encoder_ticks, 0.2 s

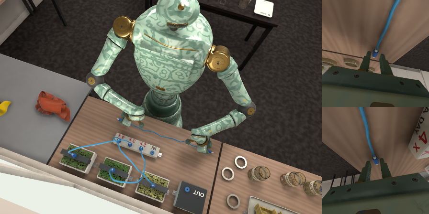R joints 57 22 -95 97 97 -135 41, 353 -168 32, 1 -50 -87, 100 1 1, 26. L joints 30 54 -60 107 71 -123 3, 348 393 32, 0 51 -86, -100 -1 -1, 26. Torso joints 383. Base. Camera 747 139 1226, -43 -8 -90, -34 94 7
2695,2302,967,3154,3150,509,2517,26,2385,2657,1364,3264,2855,652,2082,26,383,0,0,2048

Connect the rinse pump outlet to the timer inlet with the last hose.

2673,2311,975,3139,3105,537,2480,26,2376,2656,1360,3240,2820,697,2052,26,383,0,0,2048
